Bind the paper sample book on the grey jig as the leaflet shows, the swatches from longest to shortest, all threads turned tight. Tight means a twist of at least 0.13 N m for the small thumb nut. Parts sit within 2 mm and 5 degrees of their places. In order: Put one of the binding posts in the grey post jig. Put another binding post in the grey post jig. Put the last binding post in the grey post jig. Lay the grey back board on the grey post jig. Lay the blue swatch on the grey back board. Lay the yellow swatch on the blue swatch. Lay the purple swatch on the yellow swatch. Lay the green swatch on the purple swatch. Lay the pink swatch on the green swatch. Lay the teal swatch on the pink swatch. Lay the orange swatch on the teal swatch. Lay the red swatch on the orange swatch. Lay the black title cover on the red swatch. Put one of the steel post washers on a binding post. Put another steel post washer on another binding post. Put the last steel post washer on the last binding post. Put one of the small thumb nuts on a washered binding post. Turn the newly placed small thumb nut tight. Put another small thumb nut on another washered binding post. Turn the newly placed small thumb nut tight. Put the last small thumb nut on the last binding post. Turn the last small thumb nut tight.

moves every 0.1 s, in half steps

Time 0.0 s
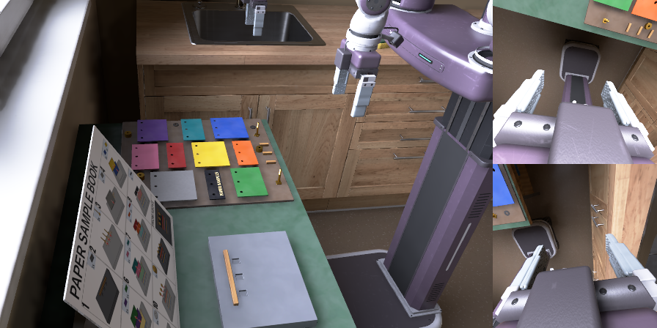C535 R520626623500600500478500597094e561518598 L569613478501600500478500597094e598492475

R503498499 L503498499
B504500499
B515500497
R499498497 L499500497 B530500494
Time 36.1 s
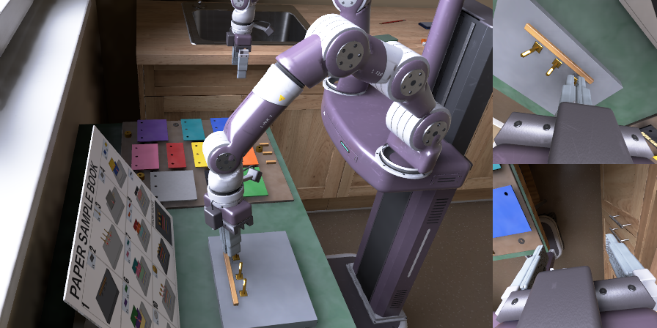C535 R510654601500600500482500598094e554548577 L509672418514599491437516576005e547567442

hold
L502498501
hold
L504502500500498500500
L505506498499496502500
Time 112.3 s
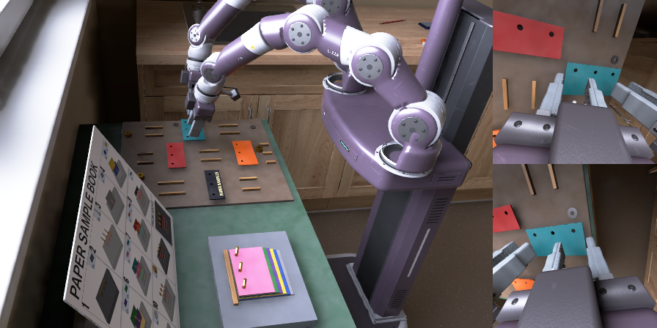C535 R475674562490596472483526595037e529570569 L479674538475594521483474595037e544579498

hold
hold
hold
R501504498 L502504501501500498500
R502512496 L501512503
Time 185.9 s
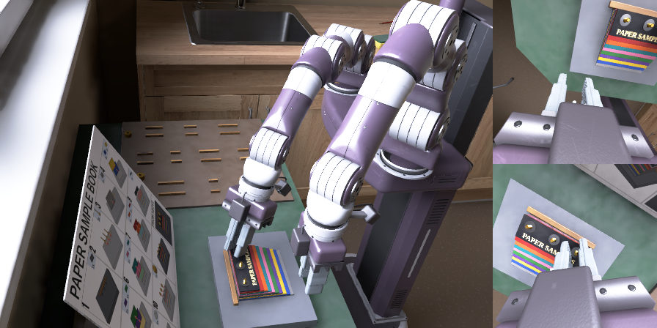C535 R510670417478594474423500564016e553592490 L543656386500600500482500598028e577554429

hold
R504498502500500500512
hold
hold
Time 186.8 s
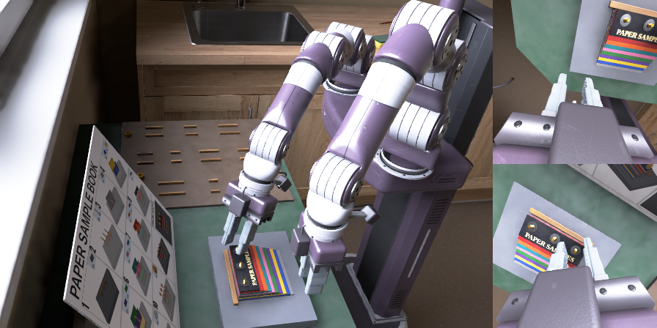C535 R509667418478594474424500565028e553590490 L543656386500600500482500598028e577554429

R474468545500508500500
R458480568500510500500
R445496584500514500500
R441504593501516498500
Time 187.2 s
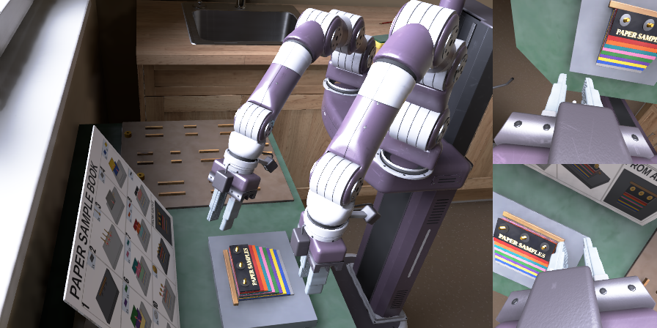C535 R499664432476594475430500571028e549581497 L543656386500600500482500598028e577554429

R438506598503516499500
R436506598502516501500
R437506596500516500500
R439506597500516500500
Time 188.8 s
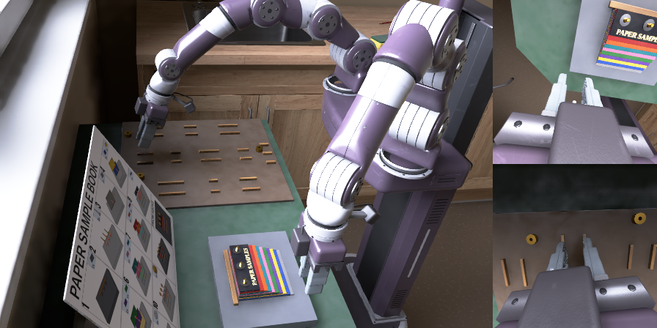C535 R444671515468594489469500595028e521580536 L543656386500600500482500598028e577554429

R439506597500516500500
R439506592501516503500
R444508586501514503500
R455512569501512503500
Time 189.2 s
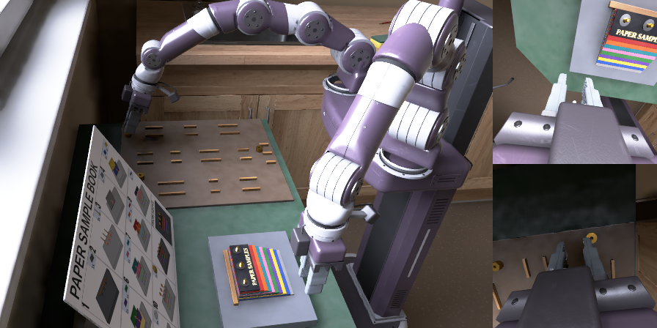C535 R432673534467594493479500598028e514588546 L543656386500600500482500598028e577554429

R467514551502508501500
R484514528502504501500
R495510509
hold
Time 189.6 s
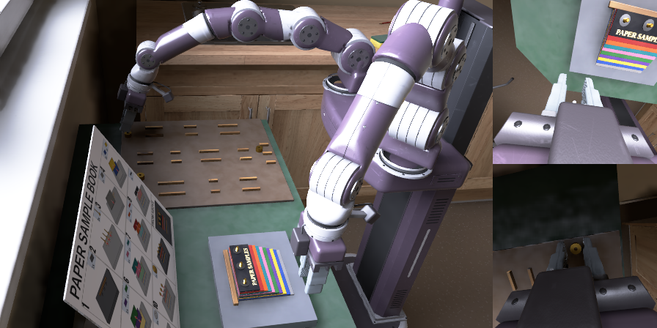C535 R429676539467594494482500598028e512595549 L543656386500600500482500598028e577554429

R503500499
hold
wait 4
R503498499
hold
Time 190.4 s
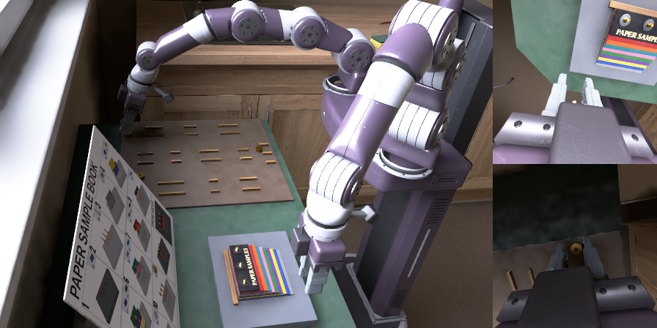C535 R429676538466594495482499598028e512595549 L543656386500600500482500598028e577554429

hold
hold
R501506503
R499512502
R499520502497502501500
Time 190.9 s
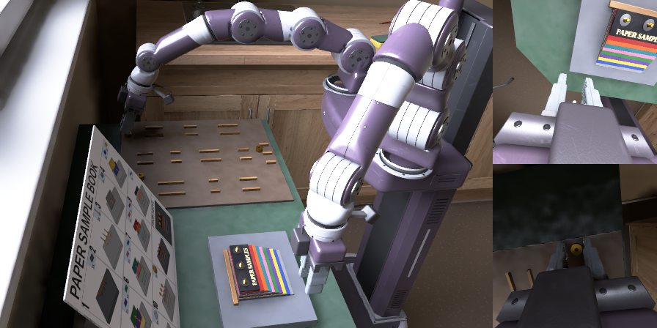C535 R429677538467594495482499598028e511596549 L543656386500600500482500598028e577554429

R499524502
R501520503
R501510503
R502502501
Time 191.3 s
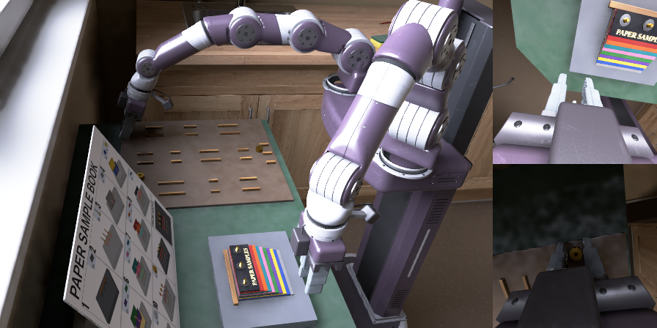C535 R428682538466594494483500599028e511599549 L543656386500600500482500598028e577554429

hold
hold
R502498501500500500472
hold
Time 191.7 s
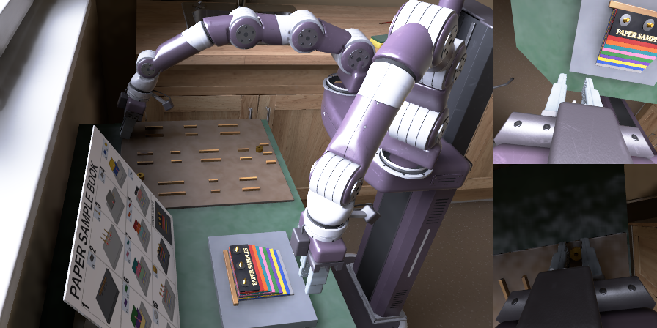C535 R428682538466594494483500599018e511599549 L543656386500600500482500598028e577554429

hold
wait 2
R502490501
R504478502
R506460497
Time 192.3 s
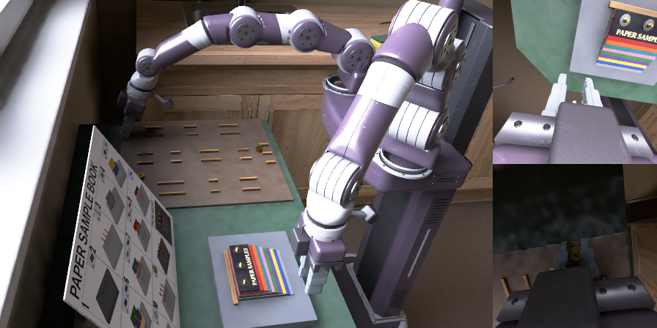C535 R428680538466594494483500599018e511598549 L543656386500600500482500598028e577554429

R513448489
R534456468
R553472449
R568486434
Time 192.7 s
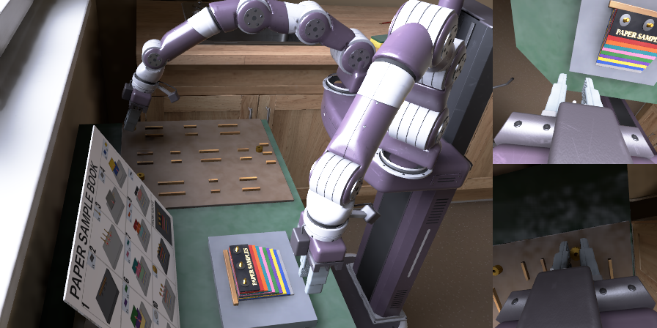C535 R434672532466594494483500599018e515586545 L543656386500600500482500598028e577554429

R576496427
R577500425
R575498424
R576498422
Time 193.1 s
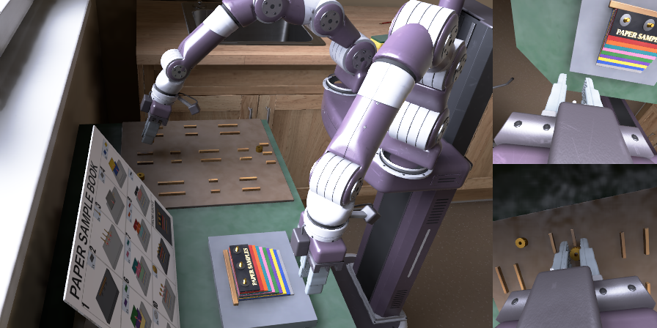C535 R450671515466594494483500599018e523576536 L543656386500600500482500598028e577554429

R578500423
R578500423
R578498423
R575498424
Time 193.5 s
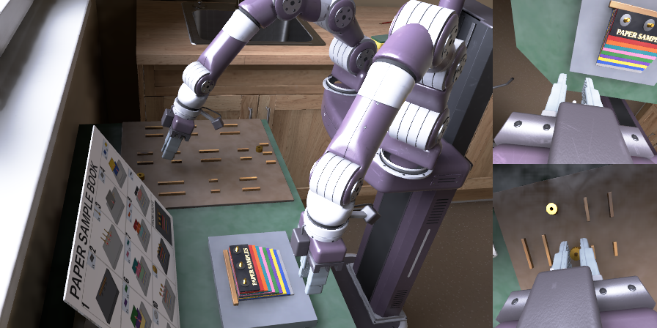C535 R466671498466594494483500599018e532571527 L543656386500600500482500598028e577554429

R578500423
R575500424
R574500426
R574500426
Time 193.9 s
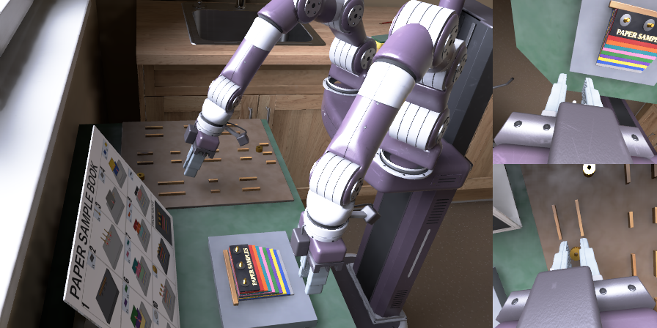C535 R482671482466594494483500599018e541570517 L543656386500600500482500598028e577554429

R574498426
R575498424
R578500423
R578500423
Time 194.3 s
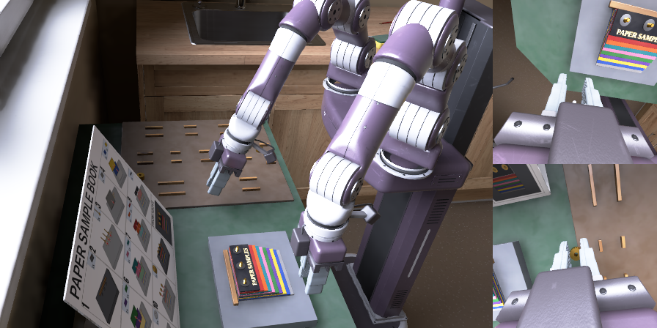C535 R498671465466594494483500599018e550571509 L543656386500600500482500598028e577554429

R575500424
R575498424
R575498424
R575498424
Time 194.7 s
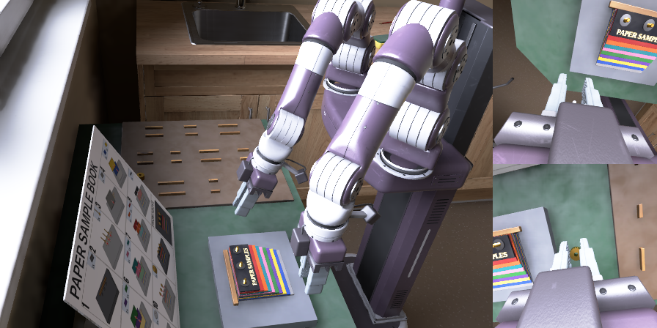C535 R514671448466594494483500599018e559574500 L543656386500600500482500598028e577554429

R573500428
R559504443
R542510458
R522512480
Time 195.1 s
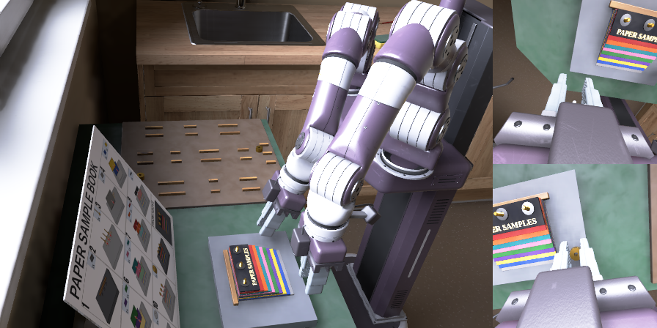C535 R527673435466594494483500599018e566580492 L543656386500600500482500598028e577554429

R507510495
hold
hold
hold
hold
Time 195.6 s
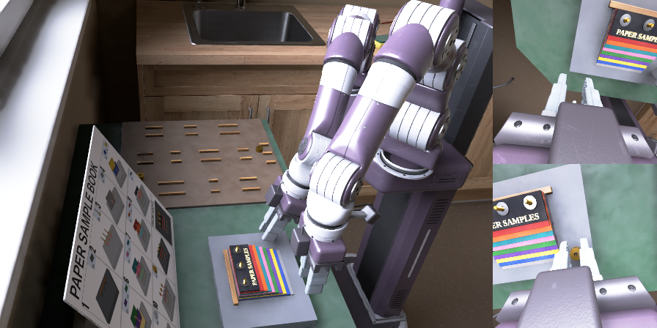C535 R527674434466594494483501599018e566581492 L543656386500600500482500598028e577554429

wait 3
R501502503
R503508504
R503512504500498500500
R503512504
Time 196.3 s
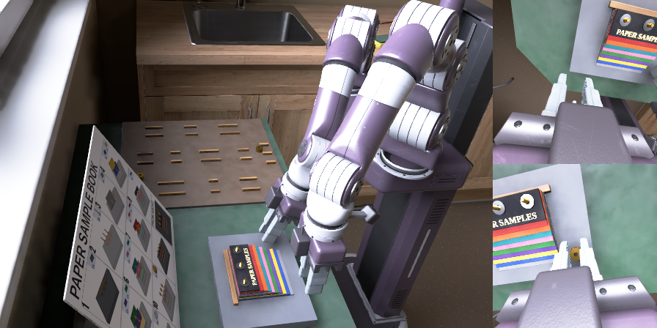C535 R528676434466594494483500598018e566582491 L543656386500600500482500598028e577554429

R501508503
R501504503500500500500
hold
hold
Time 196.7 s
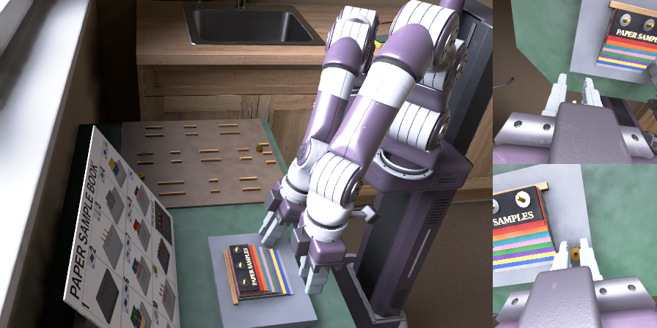C535 R527678434467594494482500598018e566583491 L543656386500600500482500598028e577554429

hold
R502498501500500500513
hold
hold
hold
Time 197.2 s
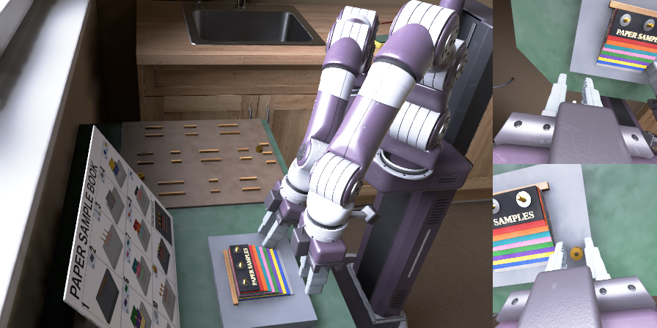C535 R527678434467594494482500598031e566583491 L543656386500600500482500598028e577554429

R502492505 L501492503
R500482509 L502484505
R498472526 L500478509
R496470552501500498500 L498480517
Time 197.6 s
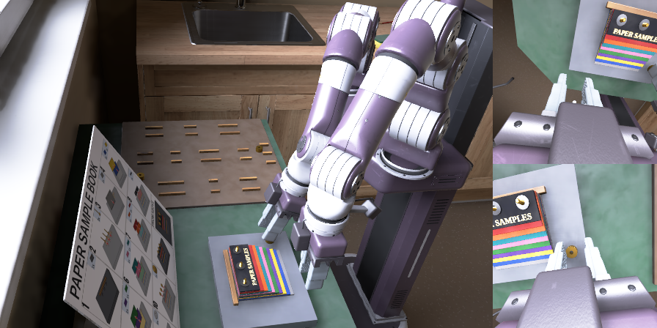C535 R527674438467594494482500598031e566580493 L543653387500600500482500598028e577553430

R492472577501500494500 L496490525
R490478598501500494500 L493502530
R488482611503502495500 L492510534
R487486613504502493500 L493510535
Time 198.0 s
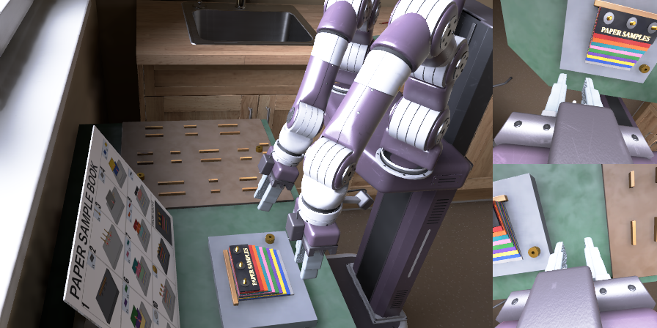C535 R525670458471595494482501598031e564567504 L541654393501600500482500598028e577552433

R489486613504500493500 L494510533
R488486615502500492500 L494512533
R488486615502500492500 L493512535
R488486615504502493500 L493510535
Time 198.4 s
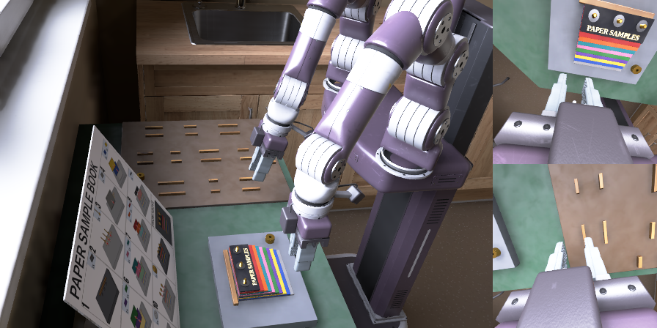C535 R522667482476597494482501598031e561558518 L539657400501600500482500598028e576551436

R489486613504502493500 L493510535
R490486612504500493500 L494512533
R487486613503500495500 L492512534
R486486614503500495500 L492510534
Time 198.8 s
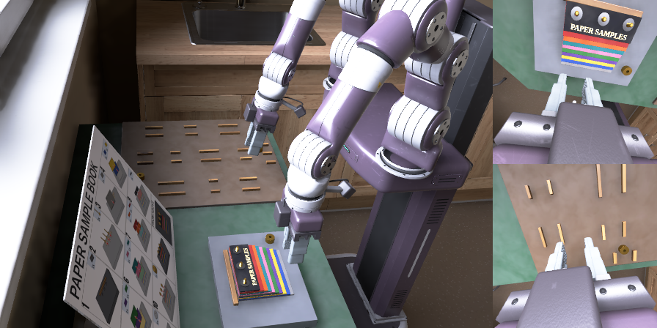C535 R519664506481598495482501598031e560551532 L537659407501600500482500598028e575552438

R489486613504500493500 L493510535
R489486613504502493500 L494510533
R487486613504502493500 L494510533
R487486613504500493500 L493512535
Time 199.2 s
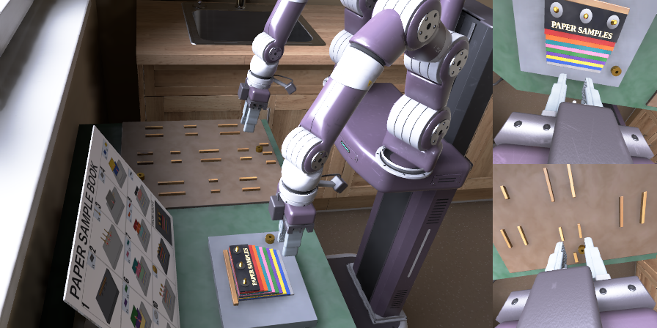C535 R516662529486599496482502598031e559546544 L536662414501600500482500598028e573552441

R489486613503500495500 L492512534
R487486613505500496500 L492510532
R487484613505500494500 L494510533
R488486615504500493500 L493512535
